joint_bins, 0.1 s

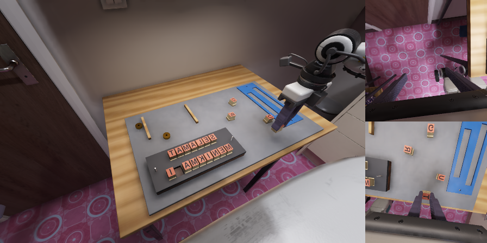R joints 96 100 -91 117 -89 95 16, 307 -486 78, 0 0 -100, 1 -100 0, 23. L joints 66 71 -46 123 96 -112 51, 350 330 140, 0 0 -100, 1 -100 0, 128. Torso joints 291. Base. Head -25 47. Camera 142 -34 460, 62 -29 -73, -42 -91 0

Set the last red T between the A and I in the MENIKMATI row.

127 121 131 135 134 130 124 0 128 128 128 128 128 128 128 255 128 128 128 128 128 128
